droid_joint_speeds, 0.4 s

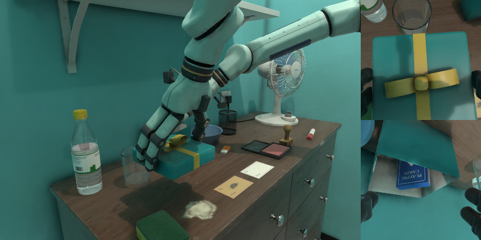R joints 17 57 32 73 -31 24 -124, 871 -90 144, 57 50 -65, -62 78 7, 121, tips 0 -72 177, 15 72 178, -15 71 179. L joints -21 37 -6 101 -51 37 127, 679 99 136, 37 0 -93, 0 -100 0, 133, tips 0 80 177, 15 -76 178, -15 -76 178. Torso joints 478. Camera 315 438 334, 69 -68 -26, -71 -71 -2

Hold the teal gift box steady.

[-0.52, -0.42, -0.91, 0.80, 0.43, -1.19, 0.99, 0.04, 0.000, -0.022, 0.000, 0.000, 0.021, 0.000, 0.000, 0.021, 0.000, 0.11, 0.11, 0.09, -0.38, 0.10, 0.24, -0.35, 0.23, 0.000, 0.000, 0.000, 0.000, 0.000, 0.000, 0.000, 0.000, 0.000, 0.000]
